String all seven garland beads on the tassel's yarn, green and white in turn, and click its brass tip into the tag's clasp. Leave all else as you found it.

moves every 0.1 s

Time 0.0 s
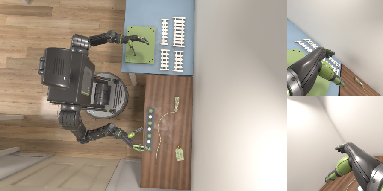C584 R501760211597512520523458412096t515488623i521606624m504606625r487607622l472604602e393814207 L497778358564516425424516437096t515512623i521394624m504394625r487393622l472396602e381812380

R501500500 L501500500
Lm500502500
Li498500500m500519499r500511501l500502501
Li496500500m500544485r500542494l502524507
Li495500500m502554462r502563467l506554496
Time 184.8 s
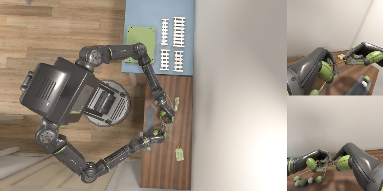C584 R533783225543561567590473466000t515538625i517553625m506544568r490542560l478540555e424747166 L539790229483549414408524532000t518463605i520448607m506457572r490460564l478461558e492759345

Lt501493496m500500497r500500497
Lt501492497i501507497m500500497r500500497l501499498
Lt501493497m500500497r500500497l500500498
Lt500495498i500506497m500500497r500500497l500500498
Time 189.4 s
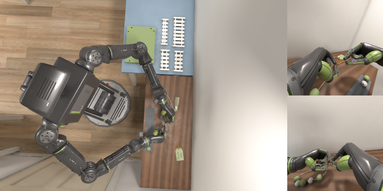C584 R533783225543561567590473466000t515538624i517553625m506544568r490542560l478540555e424747166 L539790230482548414410527534000t518463607i519447608m506457574r490460566l478461560e493757346

Lt500499498i500503498m500500499r500500499l501500499
Lt501494496i502507496m500500497r500500497l501500497
Lt501490495i502509495m500500497
Lt501491496m500500497r500500497l501500497
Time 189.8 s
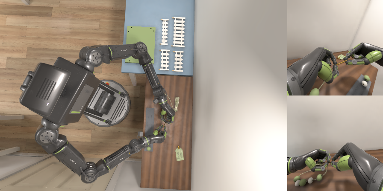C584 R533783225543561567590473466000t515538625i517553625m506544568r490542560l478540555e424747166 L539790230482548414410527534000t518463606i521449607m506457571r490460564l479460557e493757346

Li500509495m500500497r500500497
Lm500500497l500500498
Lm500500497r500500497l500500498
Lm500500497l500500498
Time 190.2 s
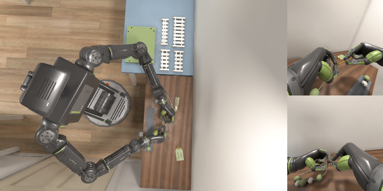C584 R533783225543561567590473466000t515538625i517553625m506544568r490542560l478540555e424747166 L539790230482548414410527534000t518463606i521449608m506457568r490460561l479460555e493757346

Lm500500497r500499497l500499498
hold
Lm500499498r500499498l500499498
hold
hold
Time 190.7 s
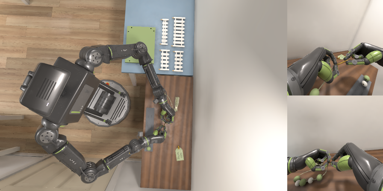C584 R533783225543561567590473466000t515538625i517553625m506544568r490542560l478540555e424747166 L539790230482548414410527534000t518463606i521449608m506456564r490459557l478459552e493757346

Ri501495499 Li500509494m500499499r500499499l500499499
hold
hold
Lr499499499
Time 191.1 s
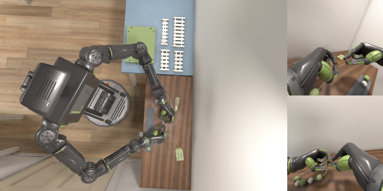C584 R533783225543561566590473466000t515538624i517553626m506544568r490542560l478540555e424747166 L539790230482548414410527534000t518463606i520449608m506455563r490458556l478458551e493757346

Rt501504499i500497499
Rt499500500i499500500
Rt500498500i500502500
Rt500496500i500504500
Rt501490500i499513500m500500502r500499501l500500501
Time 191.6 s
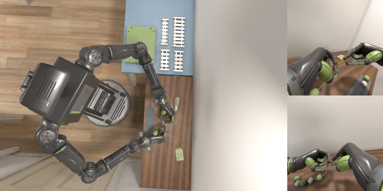C584 R533783225543561567590473466000t515536625i517555626m506544568r490542560l478540555e424747166 L539790230482548414410527534000t518463606i520449608m506455563r490457556l478458551e493757346

Rt501489500i499512500r500500502l500500502
Rt500494500i499508500m500501503r500500502
Rm500500502r500500502l500500502
Ri499500500m500500502r500500502
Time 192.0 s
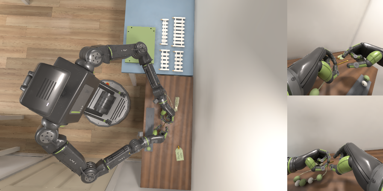C584 R533783225543561567590473466013t515527625i515567626m506544571r490541563l478540557e424747166 L539790230482548414410527534000t518463606i520449608m506455563r490457556l478458551e493757346

Rm500500502l500500502
Rm500500502r500500502
Rm500500502
R496495495m500500502r500499501l501499501 L495502499503499499500
R490489486500500501500r500499501 L491508497508498498500
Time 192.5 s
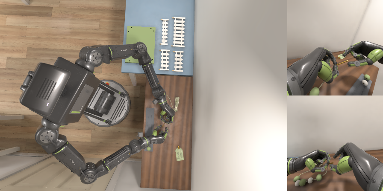C584 R532782223543561567590473466013t515527625i515566626m506544574r490541565l479539559e423746165 L538791230483551416410526534000t518463606i520449608m506455563r490457556l478458551e492758346

R484486475501499503500 L484512492512496498500
R481487465501498505500 L477511486515495497500
R480488460502497506500 L474510482517494496500
R481489459502497506500 L474510482517493496500
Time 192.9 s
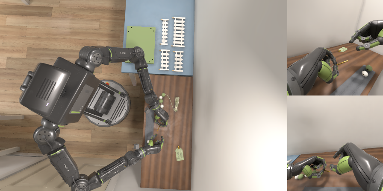C584 R524777208536562569593481468013t515527625i515566626m506544574r490540566l479539560e418731155 L529797224492570429408523532000t518463606i520449608m506455563r490457556l478458551e488765341

R483490462501497506500 L474511483517493497500e496513473
R485491468501498506500 L475511483517494497500
R489494479501498504500 L477512484518494496500
R495498492 L479515485518494496500
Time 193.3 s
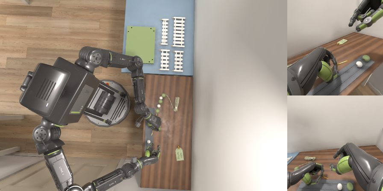C584 R518774196530563571595488471013t515527625i515566626m506544574r490540566l479539560e416712151 L519804218502586450406519529000t518463606i520449608m506455563r490457556l478458551e486770328

R498499499 L484518487516494497500
L491521492513495497500
L496517496509497498500t502491495
R500499502 L499508500504498499500
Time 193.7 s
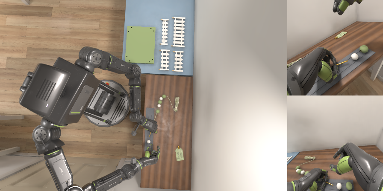C584 R518774196530563571595488471013t515527625i515566626m506544574r490540566l479539560e416712152 L516812214508594466405517526000t518463606i520449608m506455563r490457556l478458551e483773316

hold
hold
L499498501
hold
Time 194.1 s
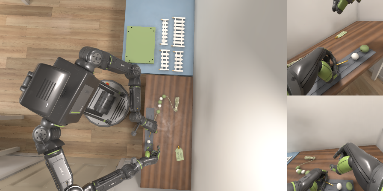C584 R518774196530564571595488471013t515527625i515566626m506544574r490540566l479539560e416712152 L516812215508594466405518525000t518463606i520449608m506455563r490457556l478458551e483773315

hold
hold
hold
R500499503 L500499501
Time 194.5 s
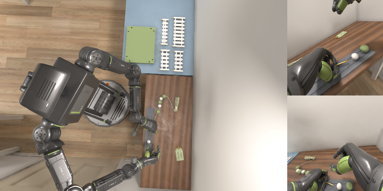C584 R518774196530564571595488471013t515527625i515566626m506544574r490540566l479539560e416712152 L516812215508594466405518525000t518463606i520449608m506455563r490457556l478458551e483773315

hold
L500500501
R499500502
L500499501
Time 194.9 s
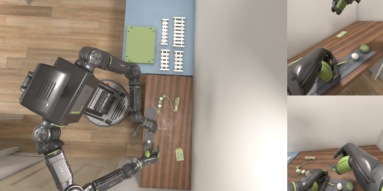C584 R518774196530563571595488471013t515527625i515566626m506544574r490540566l479539560e416712152 L516812215508594466405518525000t518463606i520449608m506455563r490457556l478458551e483773315

hold
L500499499501499500500
L500499496502496500500
L499498494502495500500
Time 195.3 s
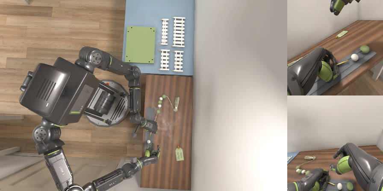C584 R518774197530564571595488471013t515527625i515566626m506544574r490540566l479539560e416712152 L516812213509594468404517522000t518463606i520449608m506455563r490457556l478458551e482774313

L498498495
L498499495
L498499495
L497499492t503491495i501509493e501497491
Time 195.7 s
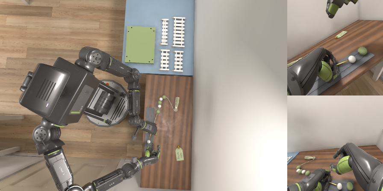C584 R518774196530564571595488471013t515527625i515566626m506544574r490540566l479539560e416712152 L515812210510594469404517521000t518463606i520449608m506455563r490457556l478458551e481774309

L496499489
L496499487
L496499486
L496498490
